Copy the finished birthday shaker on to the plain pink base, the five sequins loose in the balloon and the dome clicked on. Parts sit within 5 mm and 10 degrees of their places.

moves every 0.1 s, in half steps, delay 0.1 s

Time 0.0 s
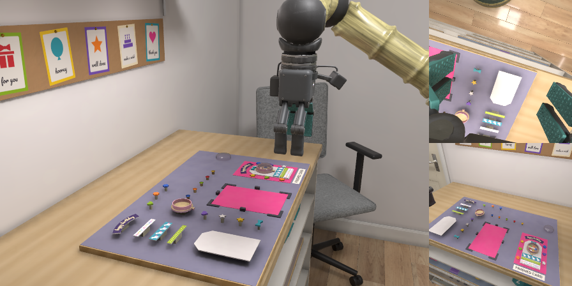C519 R540563436499600500466500406112e581500549

hold
R494502502
R484506503
R467514508
R449520511
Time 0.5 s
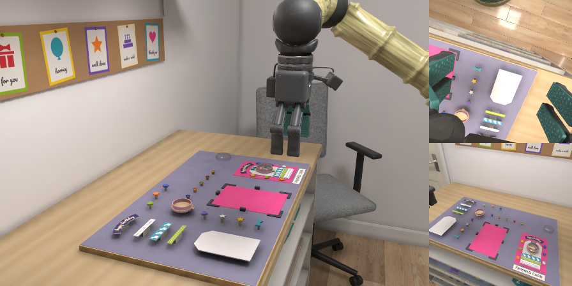C519 R538564436499600500466500406112e581501549

R431528514
R415534517500500500497
R404540520
R402542521
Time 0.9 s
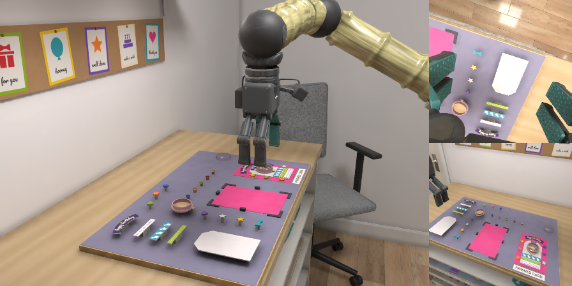C519 R522570440500600500466500406109e576507547

R404542522
R404540522501502502500
R404542520
R404546520
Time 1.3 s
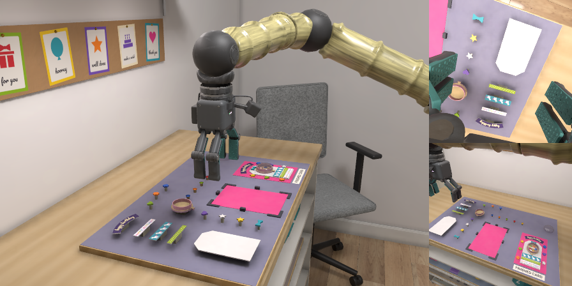C519 R501580445500600500465500406109e570517544

R406546520
R406546520
R406548520
R408552519
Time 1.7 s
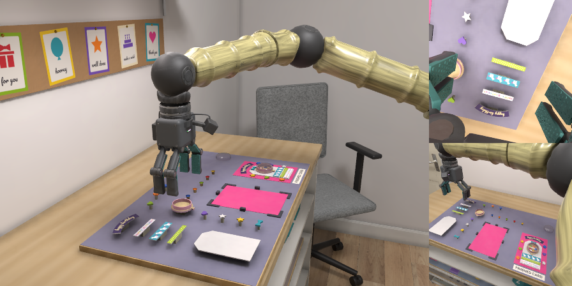C519 R480589450500600500465500406109e563527537

R410556520
R414560519
R425558514
R440556509
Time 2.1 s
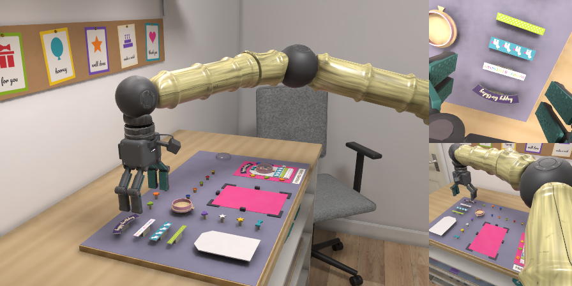C519 R461602454501600500465500406109e557539527

R461548508
R480536504501502502500
R492520500
hold
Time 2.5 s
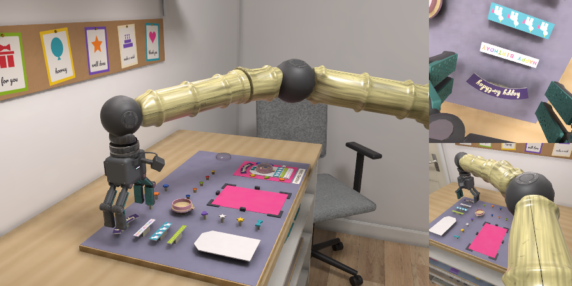C519 R453611456500600500464500407109e555548519

hold
hold
R500502500
R498512501
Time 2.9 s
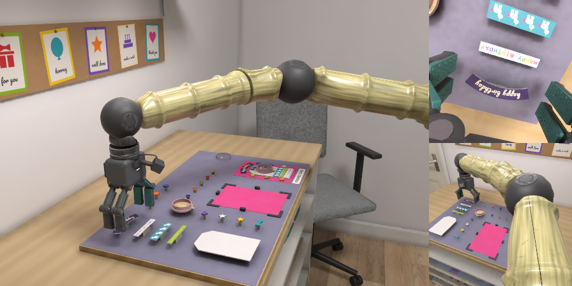C519 R453612456500600500464500407109e554548519

R496522499
R496522499499500502500
R498516499
R502508501500500500500
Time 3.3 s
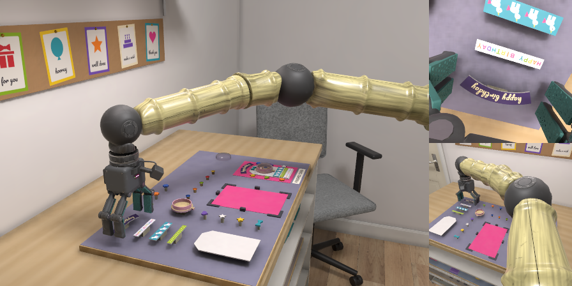C519 R452616456499600500464500407109e554551519

R502504499
hold
hold
R500500500500500500484
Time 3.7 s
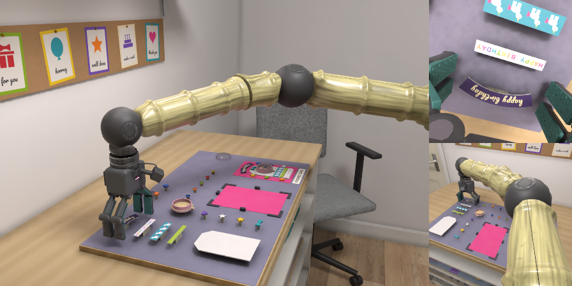C519 R452617456499600500464500407109e554551519

hold
hold
hold
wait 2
R502490499
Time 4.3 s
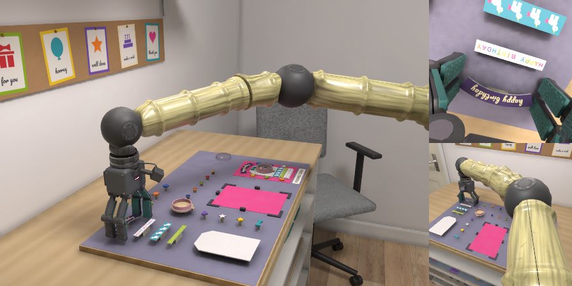C519 R452617456499600500464500407095e554551519

R502478501
R514464511
R529456521e515454544
R554460540e521450579
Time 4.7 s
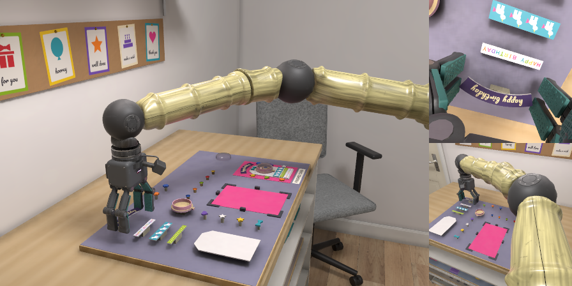C519 R453613456499600500464500407095e555549521

R575472555e532456609
R586486564e539462618
R588492566
R592498565
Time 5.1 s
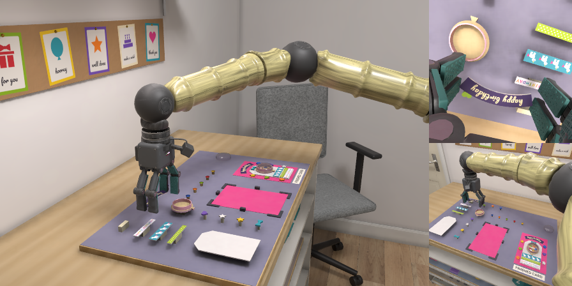C519 R470607469498600500464500407095e561538542

R590498565
R590500565
R590500565
R590504563
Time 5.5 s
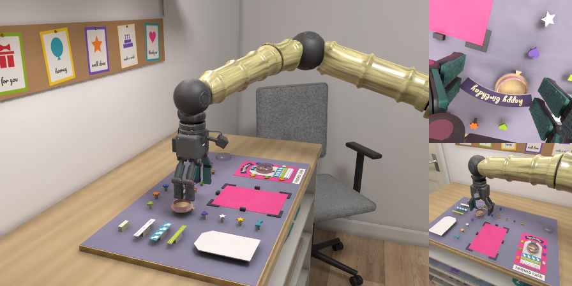C519 R490606482498600500464499407095e573533565

R588510564
R582524559
R569536550
R545546533
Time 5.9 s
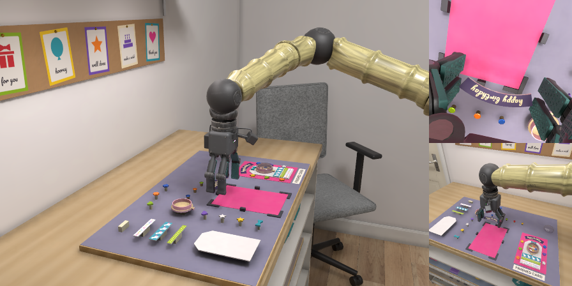C519 R508610496498600500464499407095e585531583

R521548515
R507536504
R502518499
R500506500
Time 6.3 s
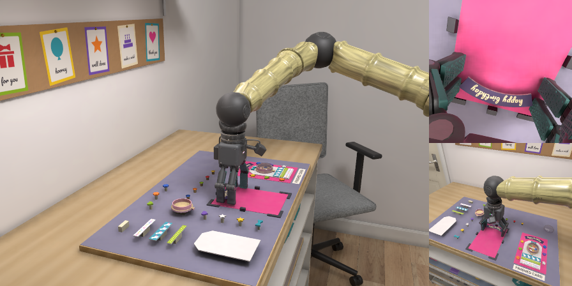C519 R513619499499600500464500407095e588534588

hold
hold
hold
hold
R499500498500500500505
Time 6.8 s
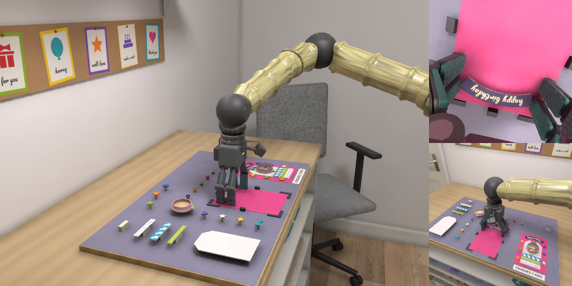C519 R513619499499600500464500407095e588535588

hold
hold
hold
R500498500
R500488500
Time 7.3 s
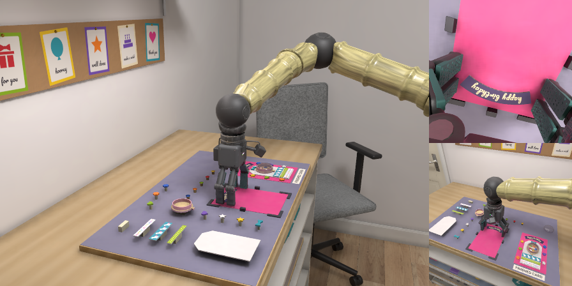C519 R513619499499600500464500407100e588535588

R499480498500500500466
R499484498
hold
R500500500
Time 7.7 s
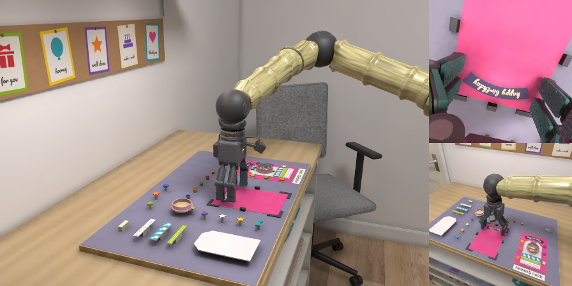C519 R513616499499600500464500407085e588533588

hold
hold
hold
R500502500
R500504500
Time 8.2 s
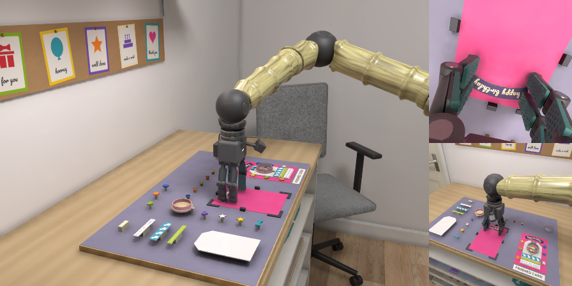C519 R513616499499600500464500407066e589533588

R500504500
R499504498
hold
hold
R500492500
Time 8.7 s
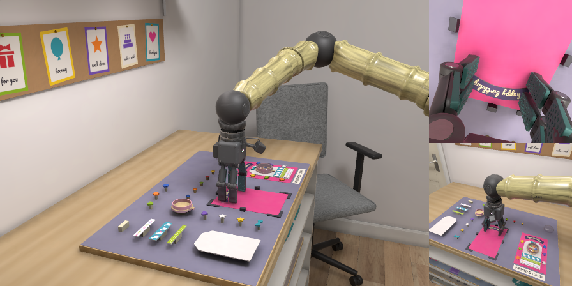C519 R513617499499600500464500407066e588534588

R501480498500500500503
R500466485
R497458468500500500511
R493462442
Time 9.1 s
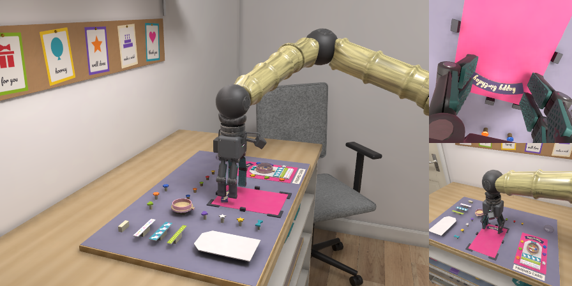C519 R512612497499600500464500407072e589532587

R495474418500500500510
R493486406
R492492402500500500505
R492498402
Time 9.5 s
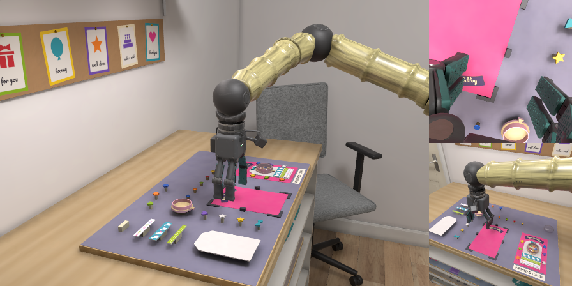C519 R511607479499600500464500407092e582528576

R493500404
R492500404
R492498404
R492500404
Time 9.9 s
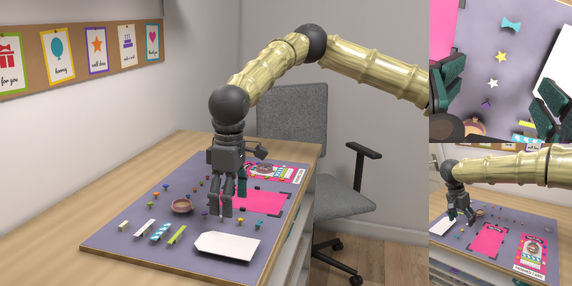C519 R509607458499600500464500407094e572527560

R493502406
R495506418
R495512435
R496516459
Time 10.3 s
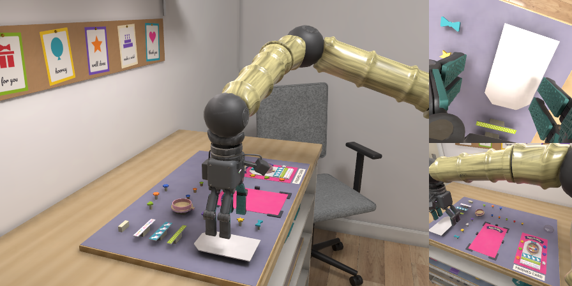C519 R507607439499600500464500407094e565527543

R498518478
R500510492
R501504498
hold
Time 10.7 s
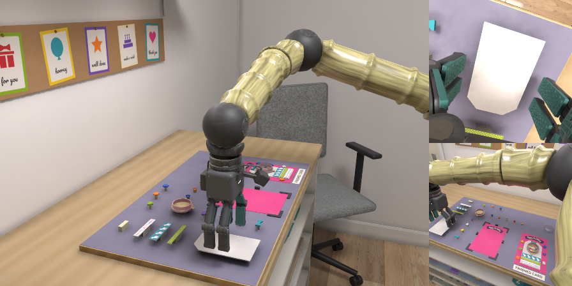C519 R507610434499600500464500407094e563530538

hold
R500510500
R502522499
R502524499
